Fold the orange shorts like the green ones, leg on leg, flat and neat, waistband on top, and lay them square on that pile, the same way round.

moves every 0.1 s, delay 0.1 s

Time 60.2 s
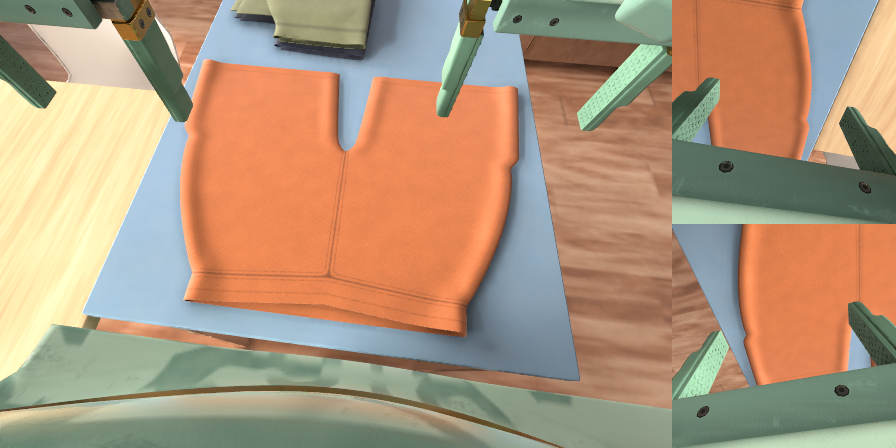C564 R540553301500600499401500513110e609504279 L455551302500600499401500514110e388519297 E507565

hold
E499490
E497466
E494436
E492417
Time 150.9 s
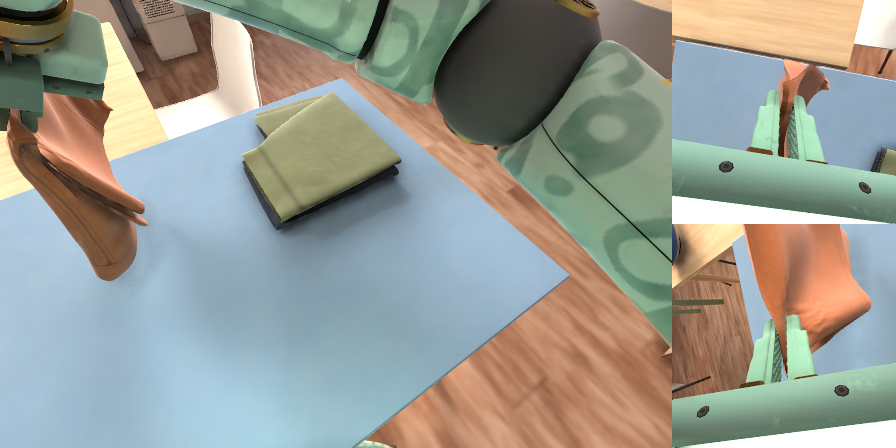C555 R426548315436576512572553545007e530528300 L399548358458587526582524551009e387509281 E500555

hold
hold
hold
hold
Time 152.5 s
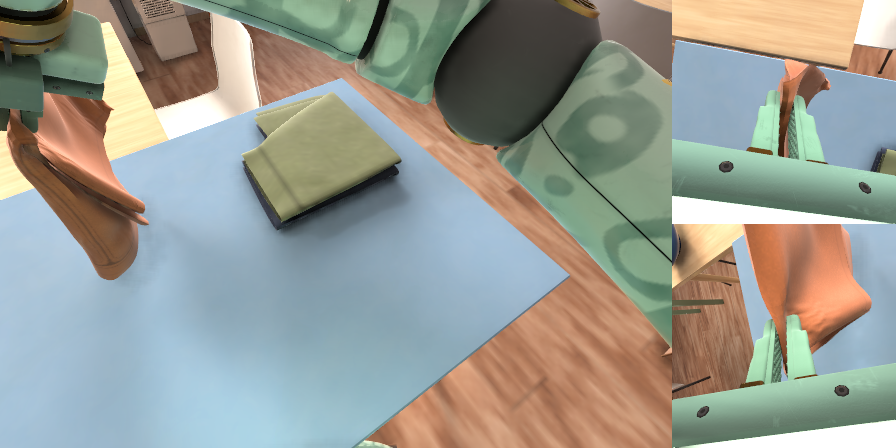C555 R426548315436576512572553545007e530528300 L399548358458587526582524551009e387509281 E500555

hold
hold
hold
hold
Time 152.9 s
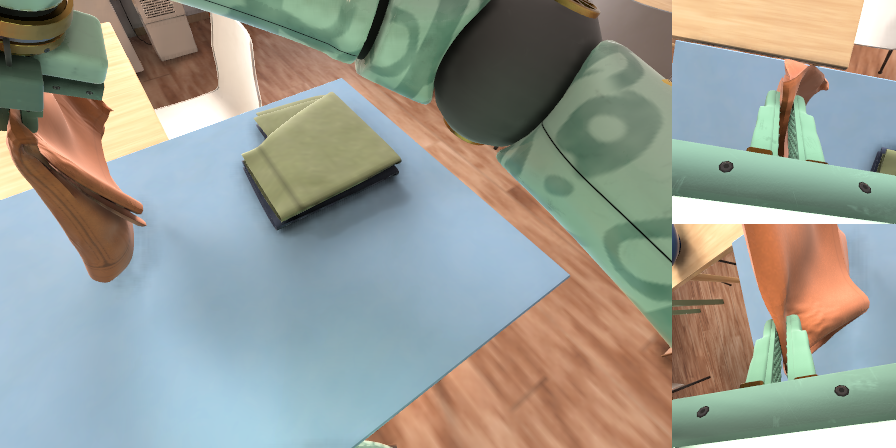C555 R426548315436576512572553545007e530528300 L399548358458587526582524551009e387509281 E500555

hold
R502504499 L502504499
R504509499 L504509499
R507512500500500499500 L506512500501500499500
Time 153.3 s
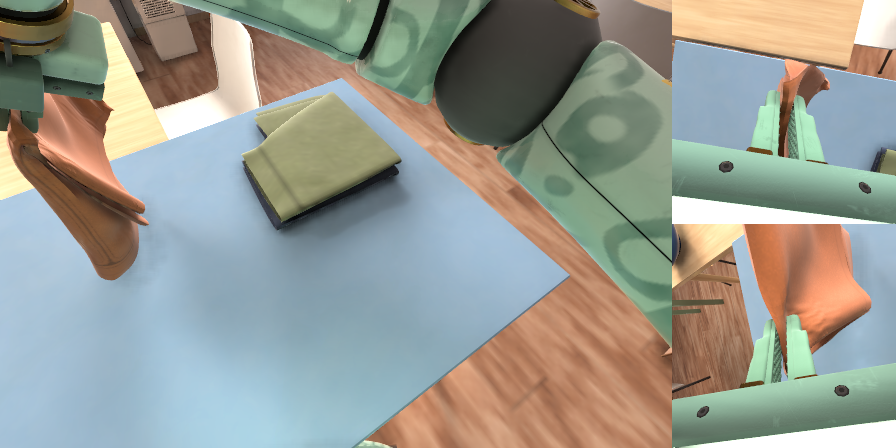C554 R426549315436576512572553545007e530529301 L400549358458587526582524551009e387510281 E500555

R508513501501500498500 L507512501
R509513501501500498500 L508513501
R511512502501500497500 L510512502501500499500
R513511504502500496500 L512511504
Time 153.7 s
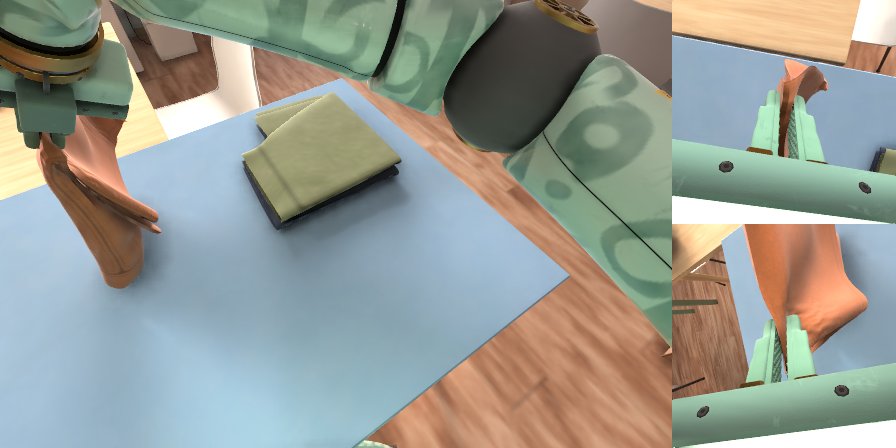C555 R429555315438577513573551546007e533531302 L403555358459587526582523552009e387512283 E500555

R515509506502500496500 L515509506
R517508508502500495500 L517508508501501499500
R520508510502500495500 L519508509
R520507509502499495500 L520507510
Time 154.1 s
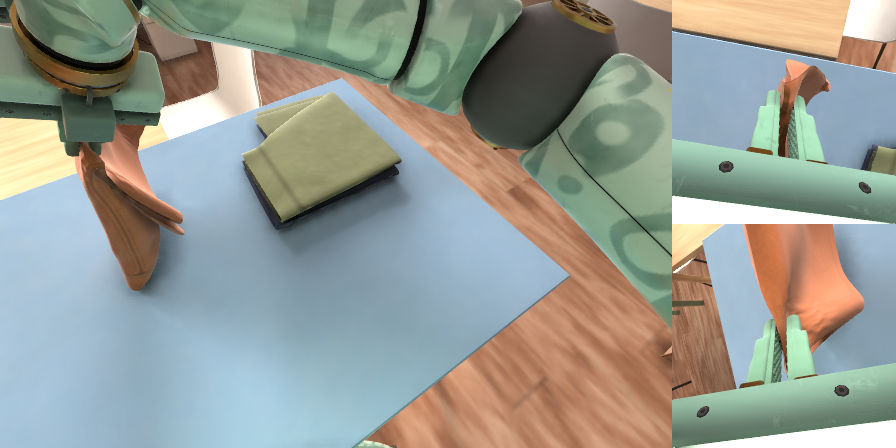C555 R436559318443581515576545547007e538531304 L409559361461588527583521551009e391514287 E500555

R521507510502499496500 L520507511
R520507511502500497500 L519507511
R518508510501500498500 L518508510
R517508509500500498500 L517508510
